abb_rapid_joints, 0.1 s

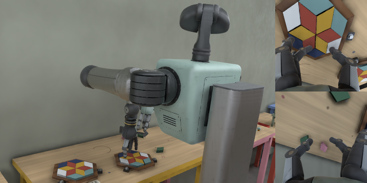R joints 101 39 -122 85 -65 10 16, 586 -301 109, 0 0 -100, -50 87 0, 46, tips 0 -33 145, 23 100 131, 0 31 147, -23 101 131. L joints 87 2 -110 91 -70 -3 120, 448 -45 54, 0 1 -100, -51 86 1, 47, tips 0 33 145, 23 -78 145, 0 -33 146, -23 -79 145. Torso joints 836. Base. Camera -505 818 646, 72 -67 -20, -67 -74 10
T_ROB_R: MoveAbsJ [101.2,39.2,-122.3,84.9,-65.4,10.4,15.7], vmax, fine, tool0;
T_ROB_R: g_MoveTo 46.4;
T_ROB_R: Set_thumb [0.0,-32.8,144.9];
T_ROB_R: Set_index [23.0,100.5,131.1];
T_ROB_R: Set_middle [0.0,31.2,146.8];
T_ROB_R: Set_ring [-23.0,101.0,130.7];
T_ROB_L: MoveAbsJ [87.4,1.7,-110.0,90.9,-70.4,-3.0,119.8], vmax, fine, tool0;
T_ROB_L: g_MoveTo 47.5;
T_ROB_L: Set_thumb [0.0,32.6,144.8];
T_ROB_L: Set_index [23.0,-78.2,144.6];
T_ROB_L: Set_middle [0.0,-32.5,146.5];
T_ROB_L: Set_ring [-23.0,-78.6,145.0];
Set_torso [835.6];
Set_base [0.0,0.0,0.0];

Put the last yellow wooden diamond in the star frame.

T_ROB_R: MoveAbsJ [101.4,39.4,-122.4,85.1,-65.4,10.5,15.8], vmax, fine, tool0;
T_ROB_R: g_MoveTo 46.7;
T_ROB_R: Set_index [23.0,103.1,128.6];
T_ROB_R: Set_middle [0.0,31.0,146.8];
T_ROB_R: Set_ring [-23.0,103.4,129.1];
T_ROB_L: MoveAbsJ [93.0,0.5,-109.8,94.2,-70.6,1.4,124.0], vmax, fine, tool0;
T_ROB_L: g_MoveTo 46.9;
T_ROB_L: Set_thumb [0.0,32.9,144.9];
T_ROB_L: Set_index [23.0,-92.2,136.6];
T_ROB_L: Set_middle [0.0,-31.1,146.5];
T_ROB_L: Set_ring [-23.0,-92.6,137.0];
Set_torso [834.7];
Set_base [0.0,-0.1,0.0];
